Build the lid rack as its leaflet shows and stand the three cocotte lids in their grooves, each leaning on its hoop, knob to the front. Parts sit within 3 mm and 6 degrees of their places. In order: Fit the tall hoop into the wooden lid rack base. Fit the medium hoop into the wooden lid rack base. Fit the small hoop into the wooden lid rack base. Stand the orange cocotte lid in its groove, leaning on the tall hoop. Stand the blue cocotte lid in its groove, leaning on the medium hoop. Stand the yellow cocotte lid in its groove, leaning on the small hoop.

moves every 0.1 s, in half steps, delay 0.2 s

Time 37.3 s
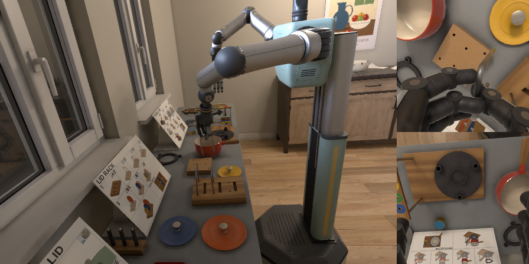C522 R522574625499600500493500400126t500425645i523574647m500574647r477574647e583468654 L495612515488596524544527414000t500518644i523506635m500513619r477506635e523515431

L544484434499462502500
L541490432499464502500
L539500431499464502500
L532510431501464504500
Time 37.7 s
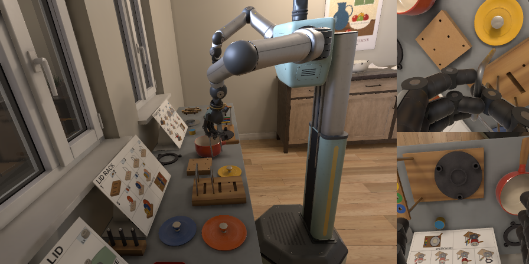C522 R522574625499600500493500400126t500425645i523574647m500574647r477574647e583467654 L505607501480596518566527430000t500518644i523506635m500513619r477506635e529512419

L528526432501462504500
L523538435501462504500
L515546442504464505500e534522467
L510554445504464507500
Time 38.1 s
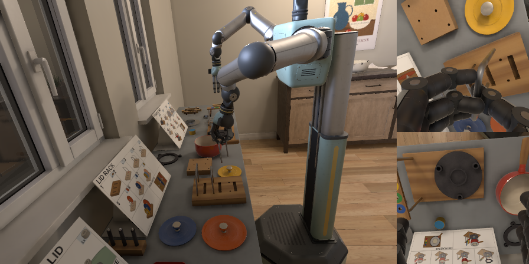C522 R522574625499600500493500400126t500425645i523574647m500574647r477574647e583467654 L512609486474596512582529451000t500518644i523506635m500513619r477506635e538515408

L507556450504464507500
L508558454504464507500
L507558467504468507500
L505554480504472507500
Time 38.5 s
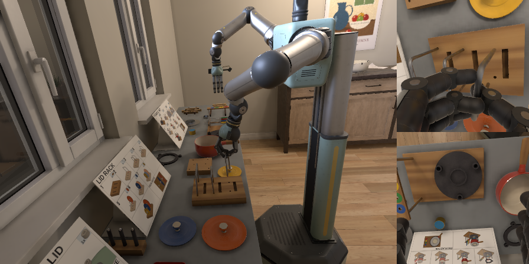C522 R522574625499600500493500400126t500425645i523574647m500574647r477574647e583468654 L514621474467594506591534477000t500518644i523506635m500513619r477506635e546521401

L504532491503484503500
L503508497501496502500
hold
hold
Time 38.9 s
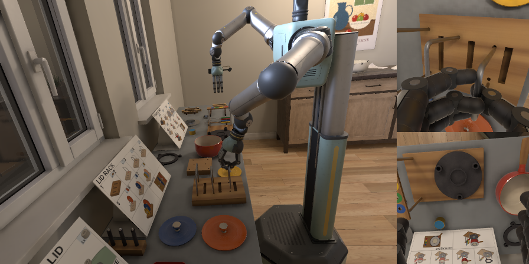C522 R522574625499600500493500400126t500425645i523574647m500574647r477574647e583468654 L514632468462593501593538496000t500518644i523506635m500513619r477506635e549528400

hold
hold
L501498502
hold
hold
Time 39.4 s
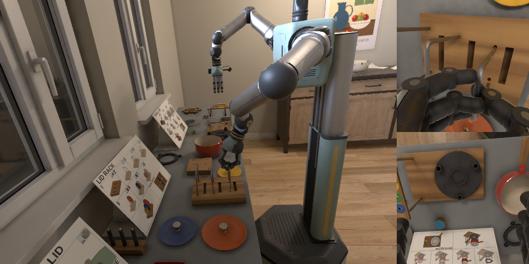C522 R522574625499600500493500400126t500425645i523574647m500574647r477574647e583468654 L514632468462592501592538496000t500518644i523506635m500513619r477506635e549528400

L502498501
hold
hold
L502510499
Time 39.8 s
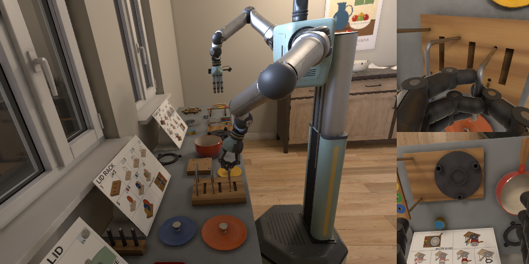C522 R522574625499600500493500400126t500425645i523574647m500574647r477574647e583468654 L514632469462592501592538496000t500518644i523506635m500513619r477506635e549528400

L501522502500502500500
L501522502e494506508
L502514499
L502506499
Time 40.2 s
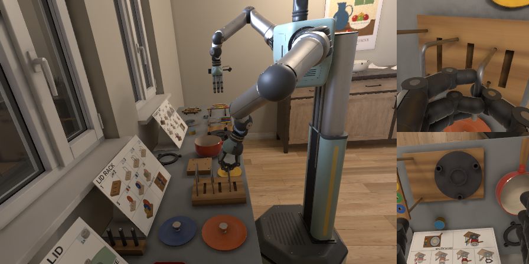C522 R522574625499600500493500400126t500425645i523574647m500574647r477574647e583468654 L514635469462592501592538495000t500518644i523506635m500513619r477506635e548529401

hold
hold
hold
L502506499
L500514500i500502498r500501499
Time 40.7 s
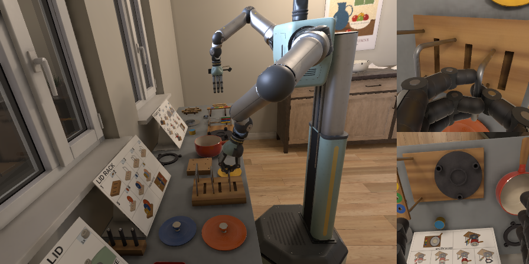C522 R522574625499600500493500400126t500425645i523574647m500574647r477574647e583468654 L514637469462592502592538495000t500518644i523506635m500513619r477506635e548530401

L502518499i500502497
L502516499i500504497r500502499
L502510499i500506495r500504498
Li500507494r500506496
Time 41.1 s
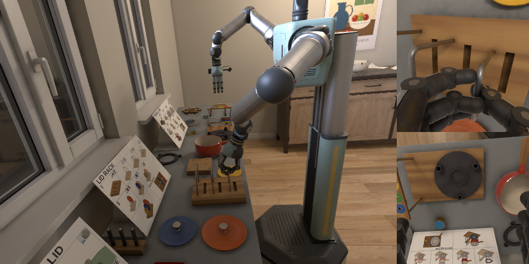C522 R522574625499600500493500400126t500425645i523574647m500574647r477574647e583468654 L514640469462592501592538495000t500518644i523505636m500513619r477505635e548531402

L502498499i500509493r500508495
hold
Lt500499499i500502500m500504501r500502499
Lt500514500i500503499r500502498
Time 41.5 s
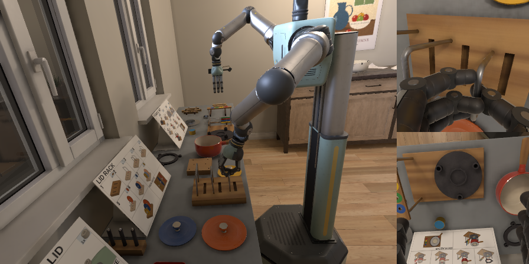C522 R522574625499600500493500400126t500425645i523574647m500574647r477574647e583468654 L514641469462592501592538495000t500518644i523506635m500513619r477506635e548532402

Li500504499r500503498
Lt500513499i500505498r500503497
Lt500513499r500501499
Lt500507500i500502499m500500502r500499501
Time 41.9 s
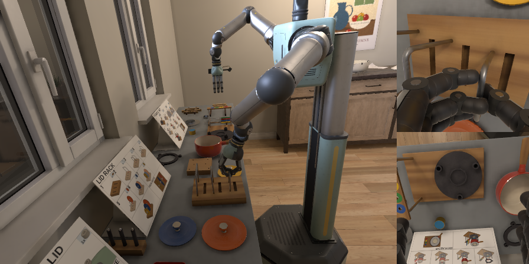C522 R522574625499600500493500400126t500425645i523574647m500574647r477574647e583467654 L514641469462592502592538495000t500529644i523508635m500517618r477508634e548532402

Lt500503501i500499499m500499503
Lt500499501i500497499m500498504
Li500495499m500497504
Li500496500m500496504
Li500499501m500496504
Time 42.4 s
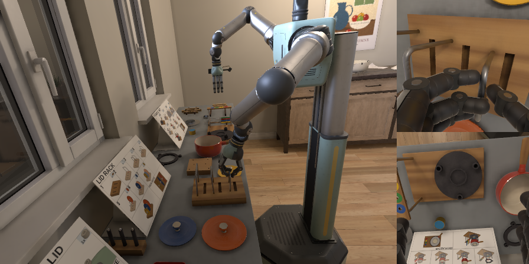C522 R522574625499600500493500400126t500425645i523574647m500574647r477574647e583467654 L514641469462592502592538495001t500537644i523508634m500518619r477507634e548532402

Li500501501
Li500502501m500498503
L502500499m500499501
L502492499m500500501r500501499
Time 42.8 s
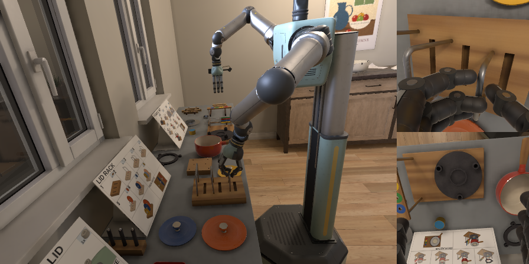C522 R522574625499600500493500400126t500425645i523574647m500574647r477574647e583468654 L514641469462592502592538495002t500536644i523505634m500516620r477507635e548532402

L502478499i500502499m500501499
L502460499t500501500
L502448499i500501500
L502448499t500502500e494472502
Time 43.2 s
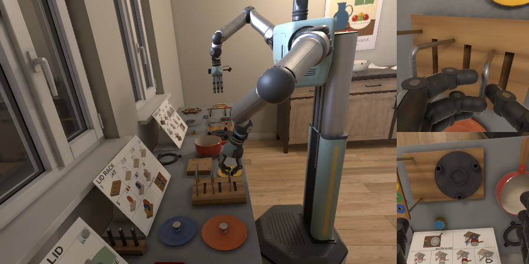C522 R522574625499600500493500400126t500425645i523574647m500574647r477574647e583468654 L514637469462592502592538495002t500536644i523507634m500516620r477507634e548531401

L502458499498500501500
L502476499
L502492499t500501501
hold
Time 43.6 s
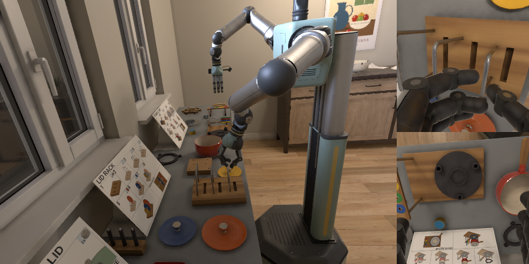C522 R522574625499600500493500400126t500425645i523574647m500574647r477574647e583467654 L514628469461592501592539495002t500537644i523507635m500517620r477507634e548525400

hold
hold
Lt500502501i500495503m500498504r500495504
Lt500511503i500477514m500481519r500473514
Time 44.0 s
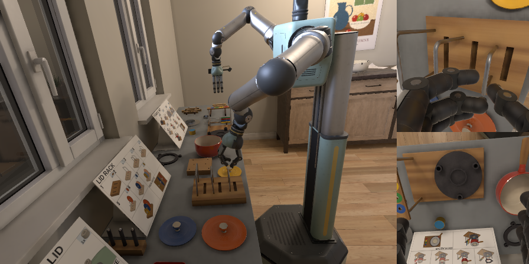C522 R522574625499600500493500400126t500425645i523574647m500574647r477574647e583467654 L514627469462592501592538495003t500538645i523507635m500517620r477507634e548525400

Lt500521503i500436516m500452531r500431515
Lt500531500i500404495m500427524r500409498
Lt500526498i500417482m500437510r500425486
Li500451479m500455497r500459484
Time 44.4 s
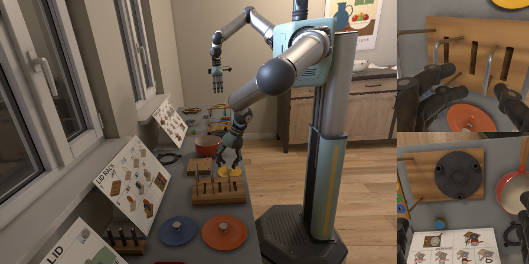C522 R522574625499600500493500400126t500425645i523574647m500574647r477574647e583467654 L514627469462592501592538495046t500551648i523467652m500487646r477464652e548525400

Lt500509498i500483489m500475495
Lt500507498i500492493r500488491
Li500495496m500494498r500490492
L501498489504498501500t500499499m500503499
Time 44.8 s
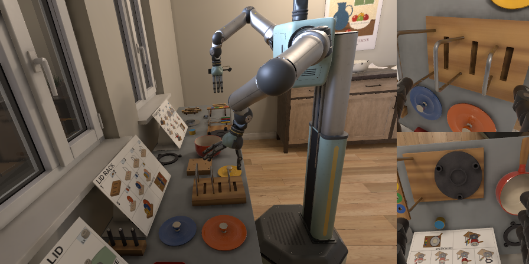C522 R522574625499600500493500400126t500425645i523574647m500574647r477574647e583467654 L514627469462592501592538495125t500572646i523402633m500430648r477406636e548525400

L498494469511496501500t500493500m500507500
L495492445520492498500t500490500m500510500r500499499
L493490423529490498500t500490499m500510499
L488490408534488501500t500491499m500510499
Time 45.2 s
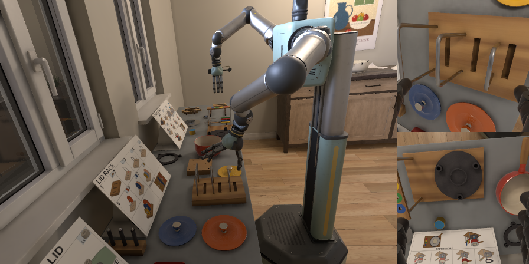C522 R522574625500600500493500400126t500425645i523574647m500574647r477574647e583468654 L513627465462592505592538499120t500570646i523397629m500433647r477398629e553524396

L485494402535488500500t500492500m500510500
L486502406535488498500t500493500m500510500
L484510407534488497500t500494500m500511500
L485516409534488495500t500493500m500512500
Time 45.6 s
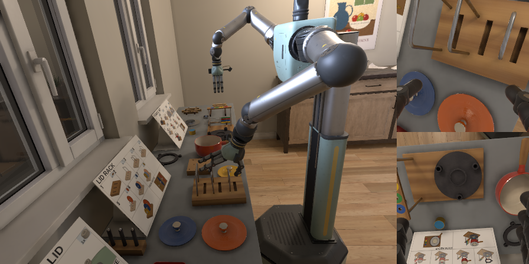C522 R522573625499600500493500400126t500425645i523574647m500574647r477574647e583468654 L511626446461589524592535517097t500560645i523397629m500445647r477397629e579519383

L487520410533488493500t500492500m500512500
L488526412533488493500t500492500m500512500
L487534416533490493500t500491500m500510500
L487548425533490491500t500491500m500505500
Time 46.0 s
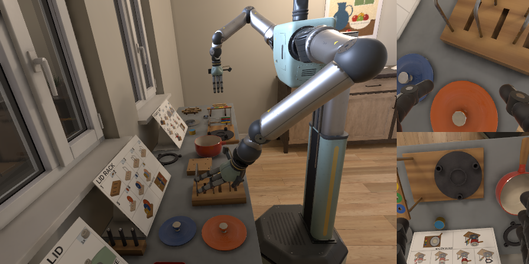C522 R522574625499600500493500400126t500425645i523574647m500574647r477574647e583468654 L507630426462583542591525533075t500552645i523397629m500459647r477397629e588517381

L486560437532490489500t500491499m500504500
L491564455528492490500t500491499e433556529
L497560476524494491500t500491500e445566532
L502544491517496493500t500495500e466558526
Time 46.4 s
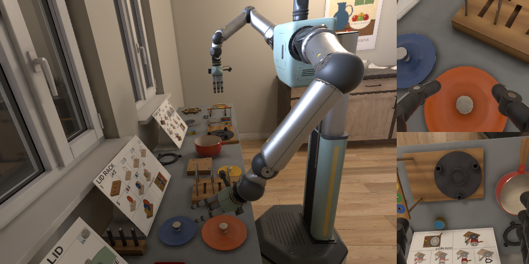C522 R522574625499600500493500400126t500425645i523574647m500574647r477574647e583468654 L504641411465573559589508544058t500543645i523397629m500467647r477397629e579524384

L504520499t500495500
L502500499t500498500m500504500
Lt500493499i500504503m500512498r500504503
Lt500498500i500499500m500499500r500500501
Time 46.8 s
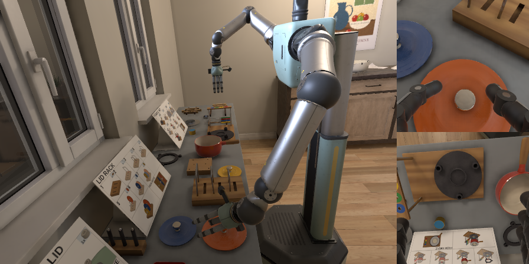C522 R522574625499600500493500400126t500425645i523574647m500574647r477574647e583468654 L504649409466568565589499546050t500536645i523397629m500468647r477397629e571534389

L502504501i500499499m500496500r500499499
L502514501
L505528503500498500500
L509540504
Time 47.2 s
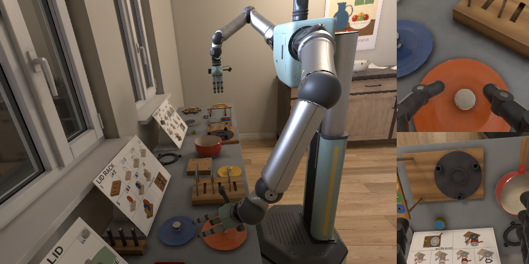C522 R522574625499600500493500400126t500425645i523574647m500574647r477574647e583468654 L504650409466568565589500547046t500533645i523398629m500470646r477398630e571535389

L509542502
L504532501
L502526501
L502526501
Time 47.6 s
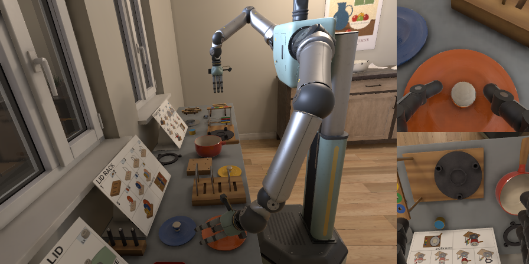C522 R522574625499600500493500400126t500425645i523574647m500574647r477574647e583468654 L505658409466568565588500547048t500534645i523398629m500468646r477398629e570542392

L502518501
L502508501
hold
hold
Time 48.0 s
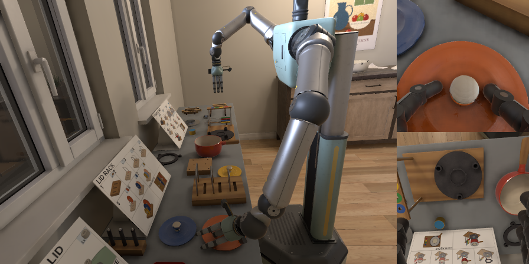C522 R522574625499600500493500400126t500425645i523574647m500574647r477574647e583468654 L505663409466568565588500547048t500534645i523398629m500468646r477398629e569548395

Lt500498500m500501500
Lt500495500m500505500
hold
Lt500495500m500505500
Lt500495500m500504500
Lt500495500m500504500
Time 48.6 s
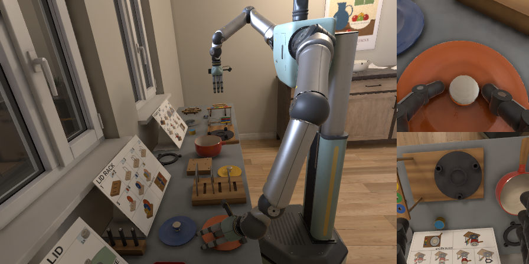C522 R522574625499600500493500400126t500425645i523574647m500574647r477574647e583468654 L505663409466568565588500547042t500531645i523398629m500471646r477398629e569549395

Lt500495500m500504500
Lt500495500m500504500
Lt500495500m500504500
Lt500495500m500504500
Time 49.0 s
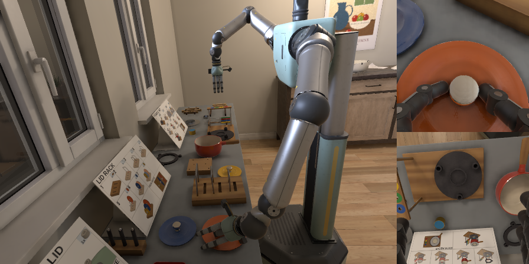C522 R522574625499600500493500400126t500425645i523574647m500574647r477574647e583468654 L505663409466568565588500547032t500526645i523398629m500476646r477398629e569549395

Lt500495500m500504500
Lt500499500m500504500
Lt500501500m500504501
Lm500504500
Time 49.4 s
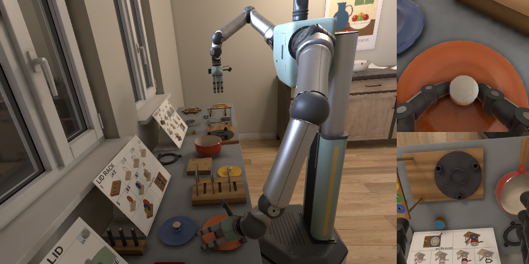C522 R522574625499600500493500400126t500425645i523574647m500574647r477574647e583468654 L505663409466568565588500547024t500522645i523398629m500481646r477398629e569549395

Lt500490497i500502502m500512495r500502502
Lt500480493i500505504m500524488r500505504
Lt500473488i500506505m500533481r500506505
Li500506505r500506505
L499494498499500502500t500476489i500506505m500533481r500506505
